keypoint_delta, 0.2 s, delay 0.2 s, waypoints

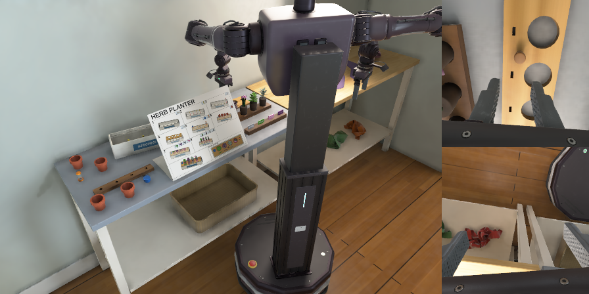R 633 788 1480, 0 100 0, -62 0 -79, 110. L -19 884 1677, 0 100 -1, -51 1 86, 36. Base. Camera 985, -2 59 81, 100 4 0

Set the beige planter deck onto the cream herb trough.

R500500500500500500500500499 L482532493499500501501500503 B500500500
